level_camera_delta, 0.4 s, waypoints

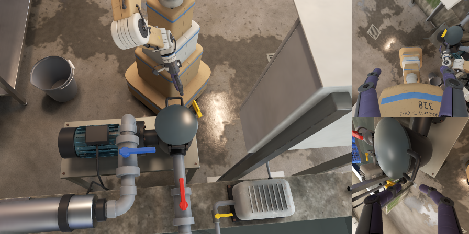R 60 1024 555, 31 79 -52, -26 60 75, 38, tips 0 -27 146, 0 28 146. L 279 516 814, 0 100 0, -65 0 -76, 126, tips 0 75 146, 0 -74 147. Camera 1852, 4 92 38, 100 -4 0

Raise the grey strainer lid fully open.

R488525494485481502499t500500500i500499500 L500500500500500500500
